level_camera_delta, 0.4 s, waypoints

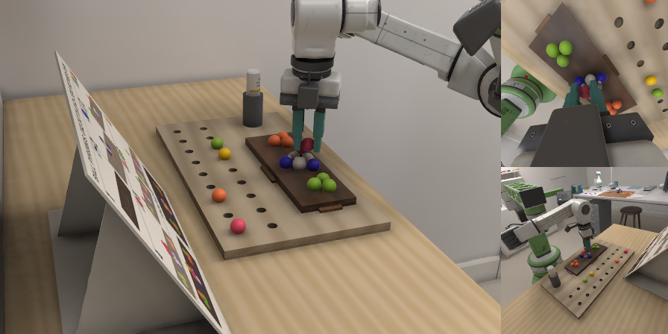R 104 452 1019, 0 100 0, -98 0 19, 23. Camera 532, 1 44 90, 100 -1 0

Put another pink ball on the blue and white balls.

R500518500500500500497
